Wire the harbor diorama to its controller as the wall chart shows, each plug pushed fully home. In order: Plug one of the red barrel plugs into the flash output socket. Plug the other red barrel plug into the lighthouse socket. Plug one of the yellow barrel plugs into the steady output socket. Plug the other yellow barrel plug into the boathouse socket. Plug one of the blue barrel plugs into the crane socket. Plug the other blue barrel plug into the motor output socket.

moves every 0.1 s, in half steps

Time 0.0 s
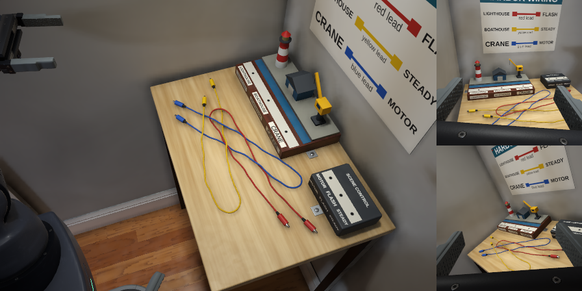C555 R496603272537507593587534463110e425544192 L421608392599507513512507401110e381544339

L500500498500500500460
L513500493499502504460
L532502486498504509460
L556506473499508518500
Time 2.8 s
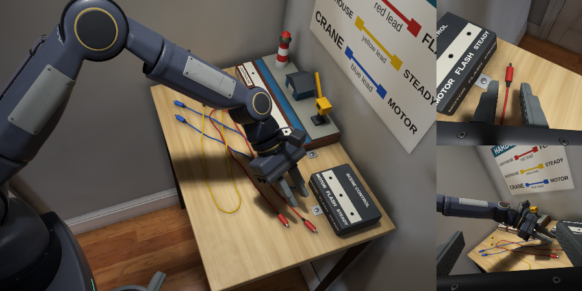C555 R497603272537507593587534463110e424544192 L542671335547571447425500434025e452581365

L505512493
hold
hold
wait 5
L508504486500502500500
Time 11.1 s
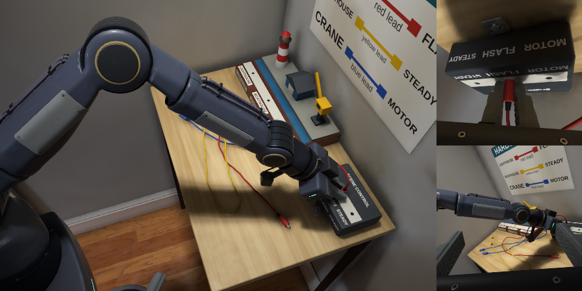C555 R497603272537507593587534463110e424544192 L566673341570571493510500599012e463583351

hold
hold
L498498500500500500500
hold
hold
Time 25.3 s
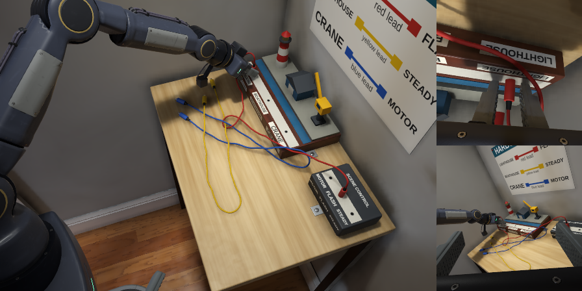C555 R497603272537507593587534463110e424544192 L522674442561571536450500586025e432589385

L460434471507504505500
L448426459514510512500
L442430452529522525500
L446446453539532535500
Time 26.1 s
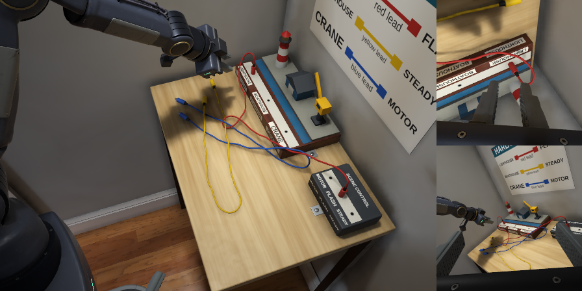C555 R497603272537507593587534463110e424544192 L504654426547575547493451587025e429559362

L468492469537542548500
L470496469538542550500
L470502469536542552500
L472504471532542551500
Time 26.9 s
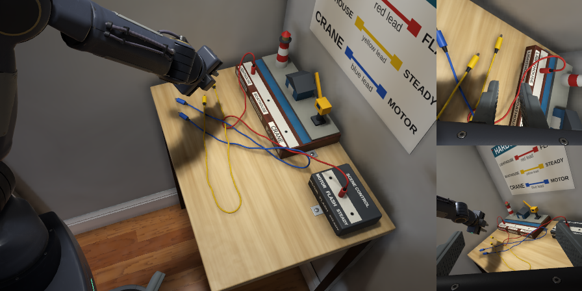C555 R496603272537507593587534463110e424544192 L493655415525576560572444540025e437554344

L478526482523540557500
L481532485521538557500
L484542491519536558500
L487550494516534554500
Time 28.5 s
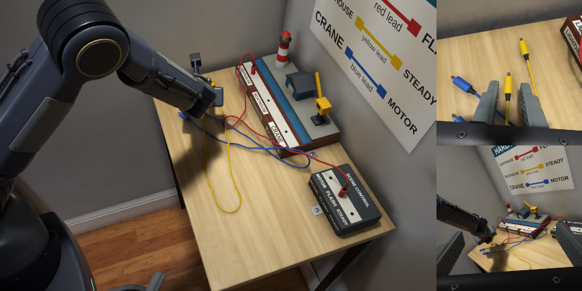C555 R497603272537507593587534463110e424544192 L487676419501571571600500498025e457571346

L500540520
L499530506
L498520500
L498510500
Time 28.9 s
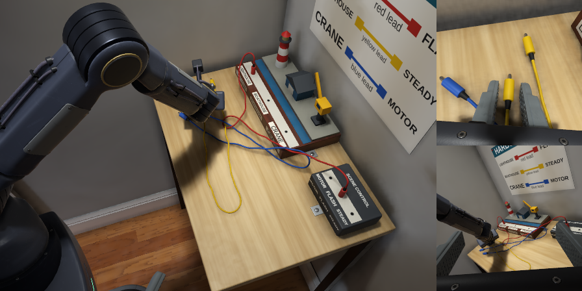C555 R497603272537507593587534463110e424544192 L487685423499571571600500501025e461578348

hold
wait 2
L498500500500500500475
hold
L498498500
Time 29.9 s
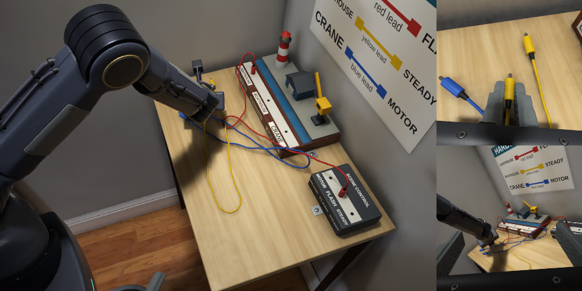C555 R497603272537507593587534463110e424544192 L487685423499571571600500501011e461578348

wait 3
L498500500
hold
hold
L500478498
L504456491500498498500
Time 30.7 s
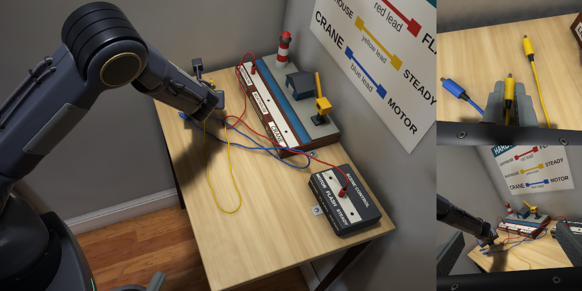C555 R497603272537507593587534463110e424544192 L488682423499571571600500501011e460577348

L518430474497492484500
L532418455494486469500
L549416436490478455500
L561430422486474446500
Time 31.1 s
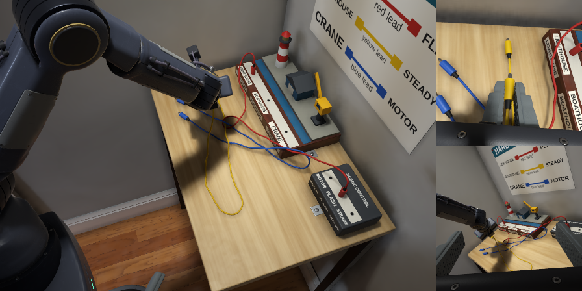C555 R496603272537507593587534463110e424544192 L496666413509573567596476514011e451565344

L572440409481468441500
L572452405477468441500
L576460404475466444500
L579466400471466444500
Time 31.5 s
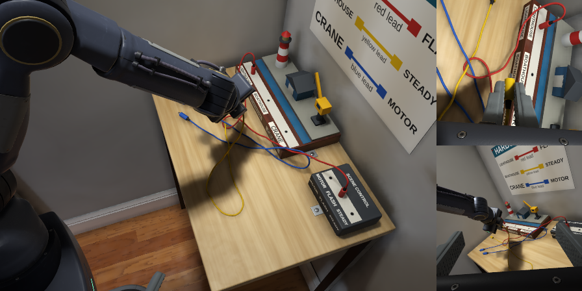C555 R497603272537507593587534463110e424544192 L512657394525576560572444541011e446557336

L579474400470466447500
L580478397465464445500
L580484397464464448500
L581490399463466452500
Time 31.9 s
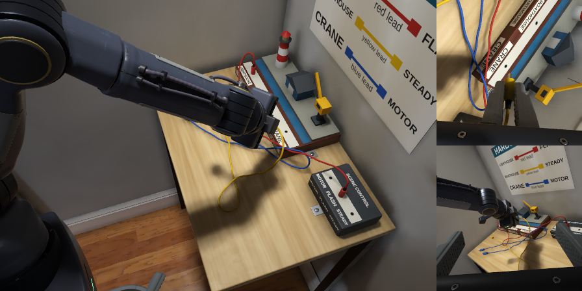C555 R497603272537507593587534463110e424544192 L529653373541577549534437570011e447556328

L583494399459466455500
L583498399457466455500
L583504399453466456500
L581510401453468458500
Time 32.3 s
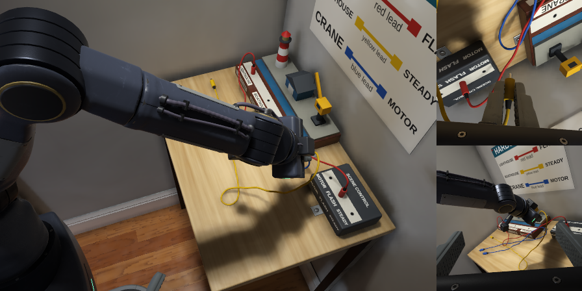C555 R497603272537507593587534463110e424544192 L547653352554575537496458591011e453560319

L582518403450470461500
L582528407449472465500
L577540421454476472500
L567550433463480478500
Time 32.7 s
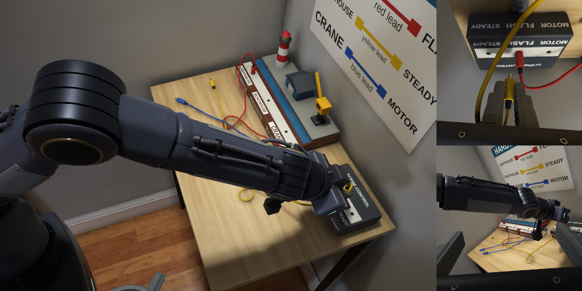C555 R497603272537507593587534463110e424544192 L564660334565572524472493596011e462570311

L545548459480490490500
L525542481
L508524499
hold
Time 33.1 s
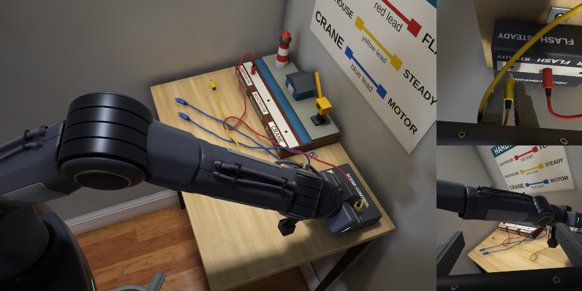C555 R497603272537507593587534463110e424544192 L569668329567571522469500595011e468578308

hold
hold
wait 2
L498498502
L498498502500500498500
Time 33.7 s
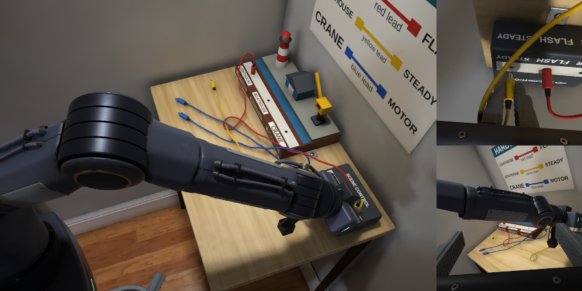C555 R497603272537507593587534463110e424544192 L569668330567571522469500595011e468578308

hold
hold
hold
L498500500
L498502500
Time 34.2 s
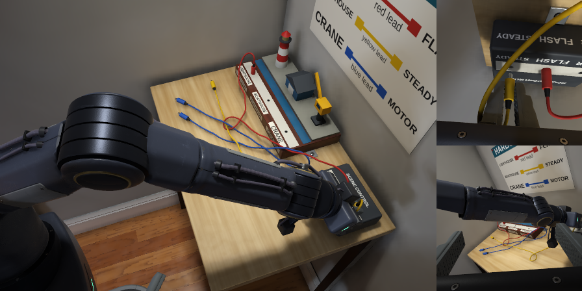C555 R497603272537507593587534463110e424544192 L569668330567571522469500595011e468578308

L498504500
L498506500
L498506500
L498508500
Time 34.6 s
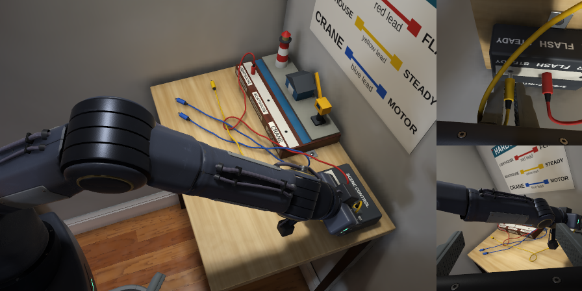C555 R497603272537507593587534463110e424544192 L569669330567571522469500595011e469579308

L498508500
L498510500
L498514500
L498516500
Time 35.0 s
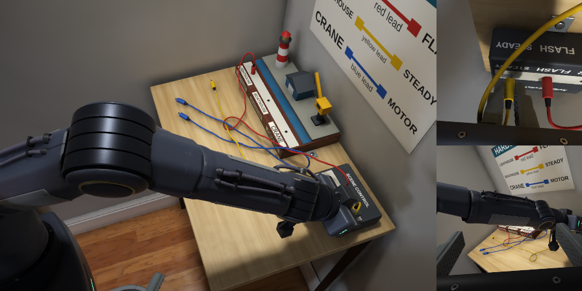C555 R496603272537507593587534463110e424544192 L569671330567571522469500595011e469580307

L498518500
L498520500
L498524500
L498528500
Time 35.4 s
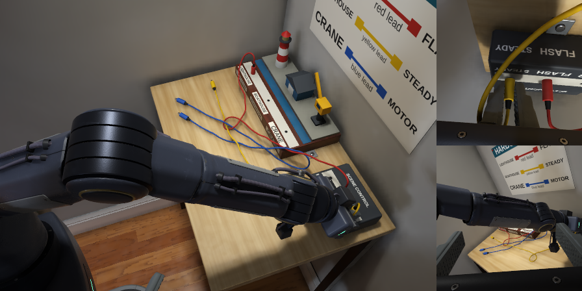C555 R496603272537507593587534463110e425544192 L569672330568570522469500595011e470581305

L498530500
L496530501
L498500500500500502500
L498500500499500504500
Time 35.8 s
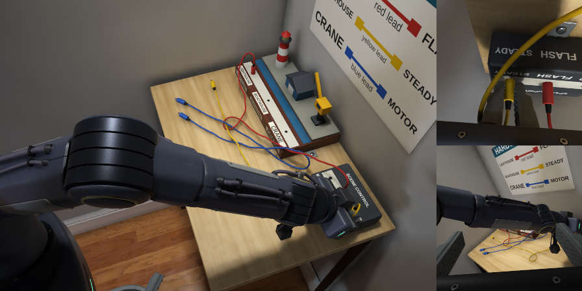C555 R496603272537507593587534463110e425544192 L570672330569569522469500595011e470582304

hold
hold
hold
hold
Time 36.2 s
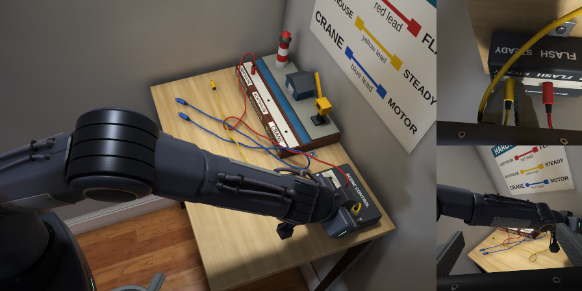C555 R497603272537507593587534463110e424544192 L570672330568570522469500595011e470581306

L496496499498500502500
hold
L496494499
hold
L496494501500500500500
hold
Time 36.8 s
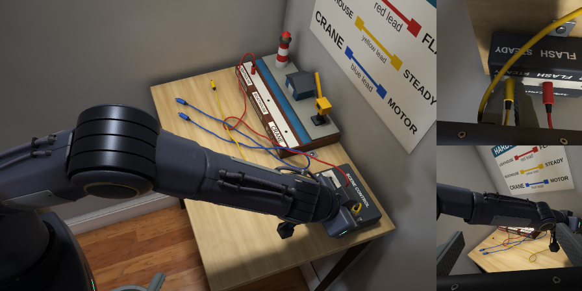C555 R497603272537507593587534463110e424544192 L570672330567571522469500595011e470581307

hold
L498498500
hold
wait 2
L496498501500500500514
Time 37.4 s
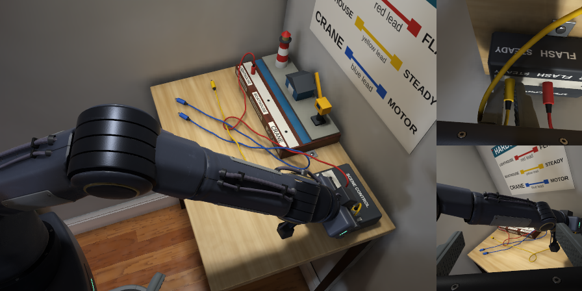C555 R497603272537507593587534463110e424544192 L570672330567571522469500595011e470581307

L496496501
hold
hold
hold
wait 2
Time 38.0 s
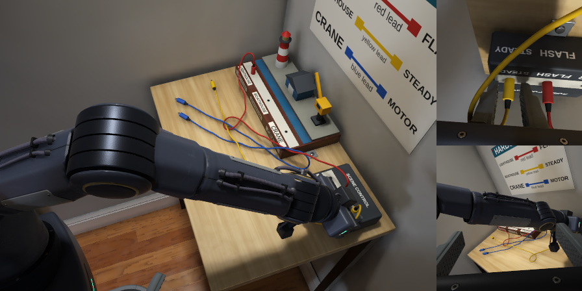C555 R497603272537507593587534463110e424544192 L569672330567571522469500595025e470581307

hold
L486480501
L468458504
L445436521507502503500
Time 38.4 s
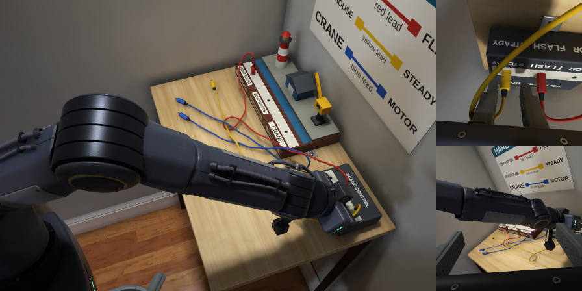C555 R497603272537507593587534463110e424544192 L565667330567571522469500595025e467577307

L427430542516506507500
L413434569532512516500
L409448590544518528500
L410462606552522539500
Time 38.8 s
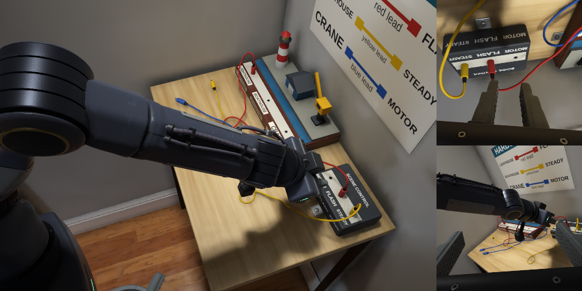C555 R497603272537507593587534463110e424544192 L548654345559574533481473594025e456563310

L412474616555524545500
L415484620552526549500
L417490621548528552500
L418496625543528557500
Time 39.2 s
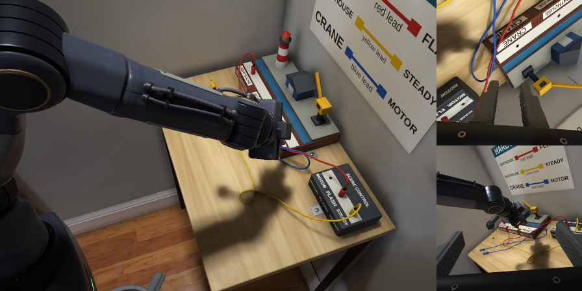C555 R497603272537507593587534463110e424544192 L531652369540576550514441579025e450557320

L423504620540528560500
L423508622536528562500
L429512619530528564500
L430518617525528567500
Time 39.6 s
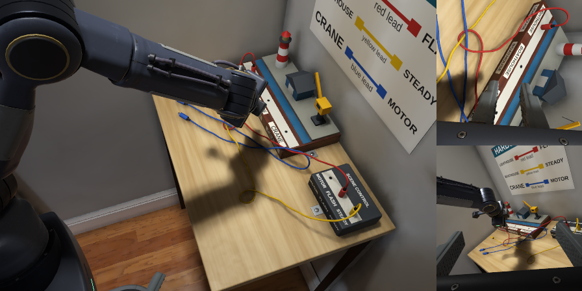C555 R497603272537507593587534463110e424544192 L515654394517576562557441557025e449559332

L433526618519528570500
L436532614513526569500
L437538611509526572500
L444546602503524569500
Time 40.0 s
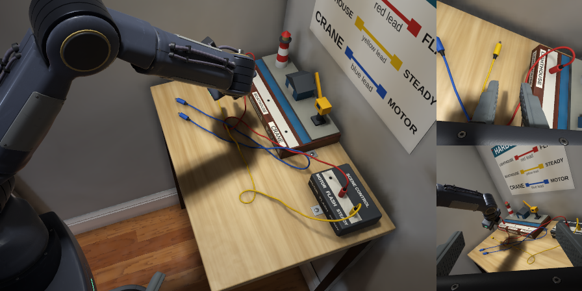C555 R497603272537507593587534463110e424544192 L502661418491573568588475539025e454568345

L452554590498522564500
L464554568498514543500
L480542536499506518500
L491522516501502506500
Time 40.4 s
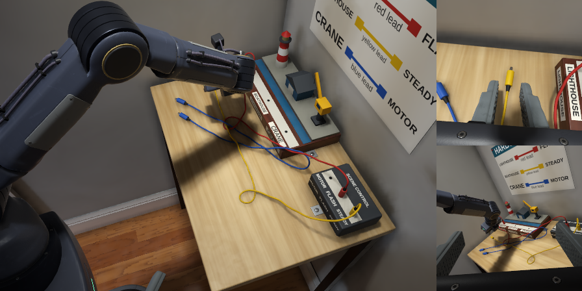C555 R497603272537507593587534463110e424544192 L496671430477570567595500532025e459580354

hold
hold
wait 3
L499498496
hold
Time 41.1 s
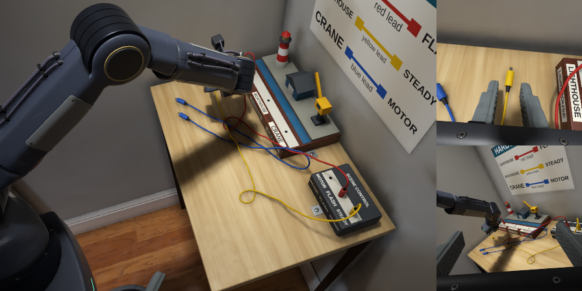C555 R497603272537507593587534463110e424544192 L496672430477570568595500532025e460581354

hold
hold
L496504513500504500500
L493514526500508500500
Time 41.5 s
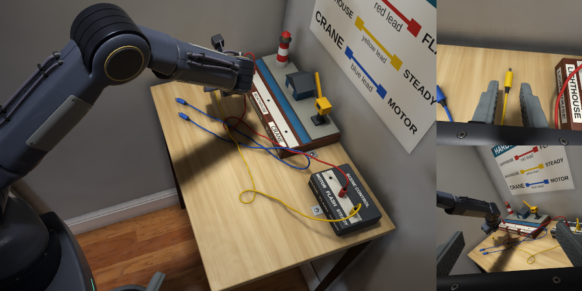C555 R497603272537507593587534463110e424544192 L496672432478570568595500530025e460581355

L489532537500510500500
L489544537500512500500
L491544526500510500500
L494538513
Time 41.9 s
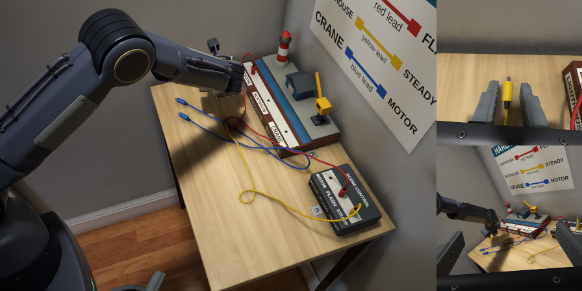C555 R497603272537507593587534463110e424544192 L494680438483570569597500524025e460586359

L497530505
L498518500
L498508498
hold
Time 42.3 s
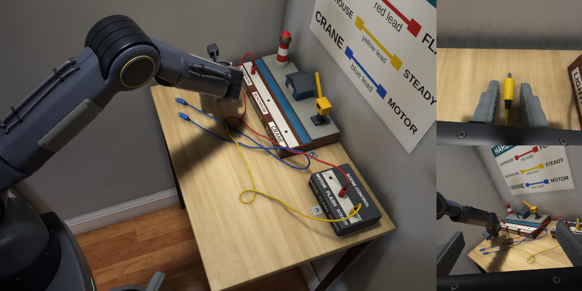C555 R496603272537507593587534463110e424544192 L494685439483570570597500523025e462589359

hold
L498500500500500500475
hold
hold
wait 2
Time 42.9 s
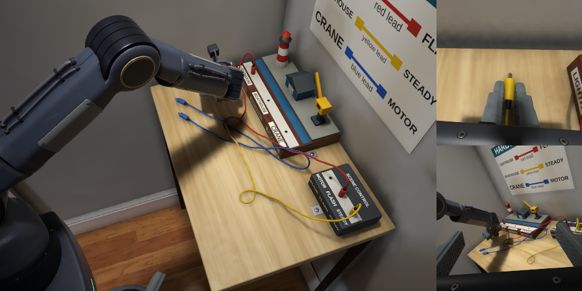C555 R497603272537507593587534463110e424544192 L494685439483570570597500523012e462589359

hold
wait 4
L498476498
L501452496499498496500
L510428490500492478500
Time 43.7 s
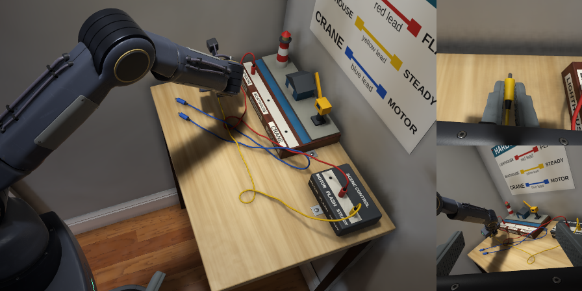C555 R497603272537507593587534463110e424544192 L494680438484570570597499524012e460586359

L519418482500484455500
L527422479497478440500
L530436476492476436500
L532452474488474435500
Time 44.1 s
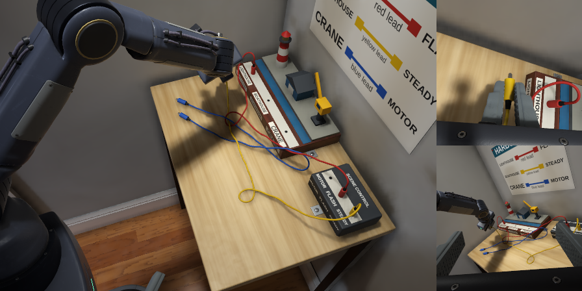C555 R496603272537507593587534463110e424544192 L500664434504575566583460539012e452572356

L533460471484472436500
L534468473480472437500
L538472473476472437500
L537480471471470442500
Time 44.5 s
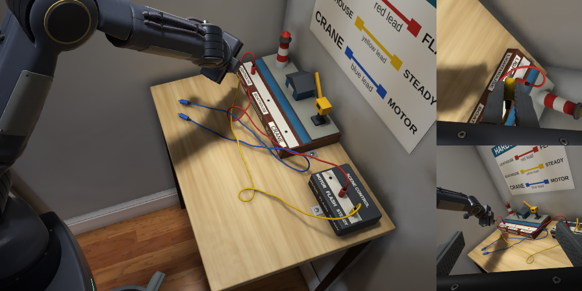C555 R497603272537507593587534463110e424544192 L507658429524577560553438558012e445565354

L537486471467470443500
L538490473463470446500
L538492473462470448500
L538498473458472451500
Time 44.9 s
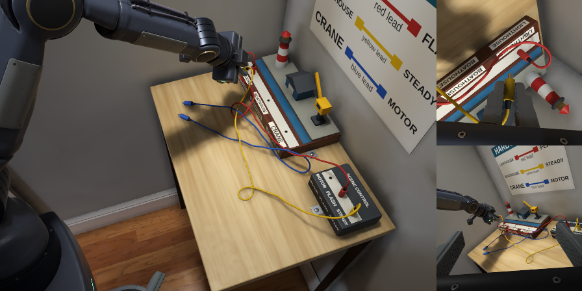C555 R497603272537507593587534463110e424544192 L516657423544577546508445583012e440564358

L539504470454472452500
L540512472451472454500
L542520474448474459500
L545534477447476465500
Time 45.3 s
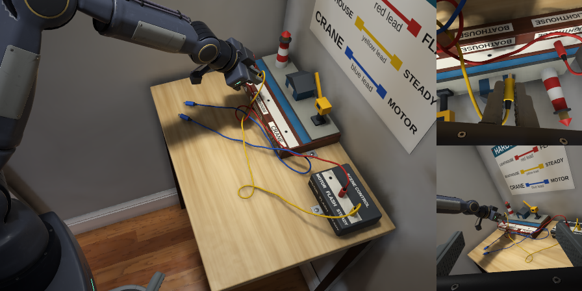C555 R497603272537507593587534463110e424544192 L525660417561574530477481595012e434569369

L543544480452480472500
L534548486470488483500
L521540494
L509524496
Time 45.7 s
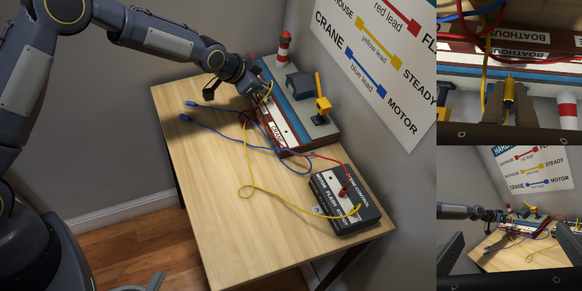C555 R497603272537507593587534463110e424544192 L531668415566572521469501595012e434580379

hold
hold
hold
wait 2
L498500498
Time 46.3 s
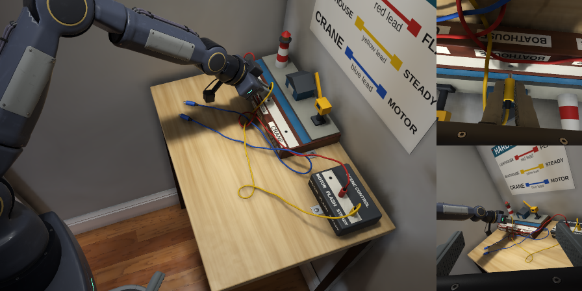C555 R496603272537507593587534463110e424544192 L532670415566572522469500595012e435580379

L498502498
L498504498
L498506498
L500506498
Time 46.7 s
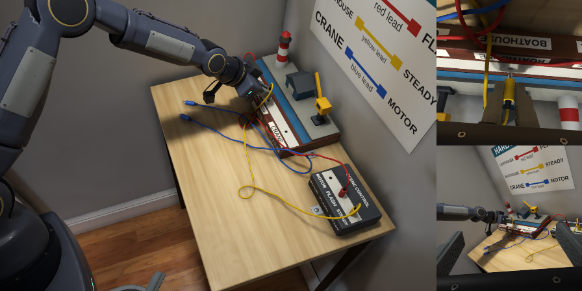C555 R497603272537507593587534463110e424544192 L532671415566572522469500595012e435581379

L500508498
L500508498
L498510498
L498512498
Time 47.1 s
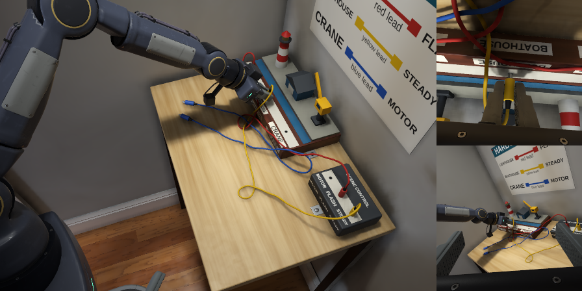C555 R497603272537507593587534463110e424544192 L532672415566571522469500595012e436582379

L498514498
L498516498
L498520498
L498522498
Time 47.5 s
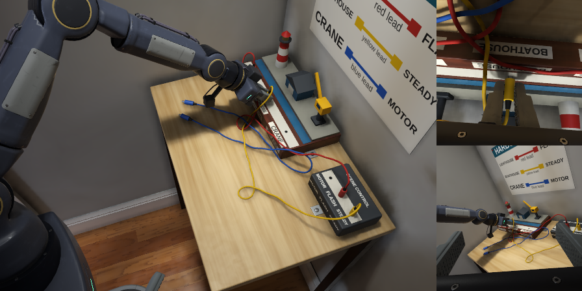C555 R496603272537507593587534463110e425544192 L532674415567571522469500595012e436583380

L498526498
L498528498
L500500500500500500500
L498500498498500502500
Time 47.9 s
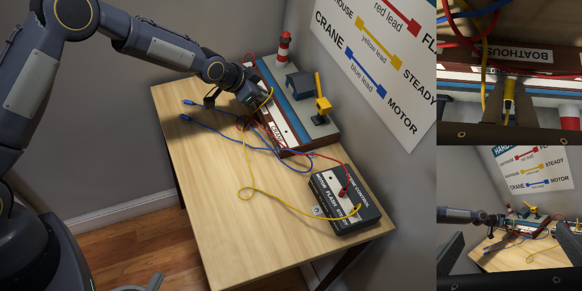C555 R496603272537507593587534463110e425544192 L532675415568570522469500595012e436584381

hold
hold
hold
hold
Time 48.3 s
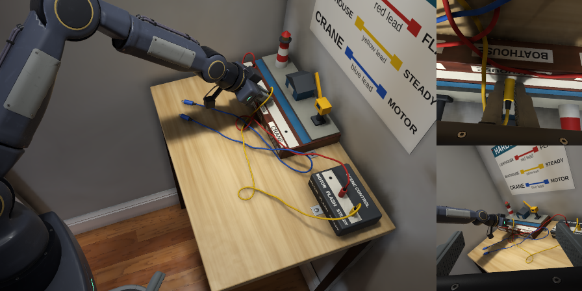C555 R497603272537507593587534463110e424544192 L532675415567571522469500595012e436584380

L498496498498500502500
L498494498
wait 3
L498498498
hold
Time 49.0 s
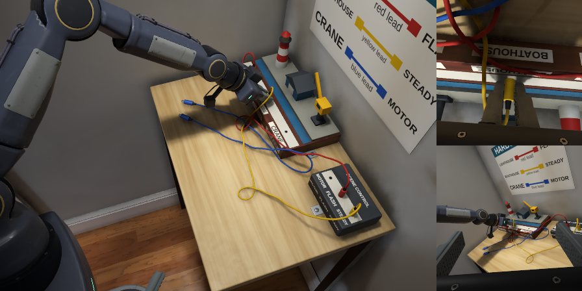C555 R496603272537507593587534463110e424544192 L532675415566572521469500595012e436584380

hold
hold
L498496498500500500513
hold
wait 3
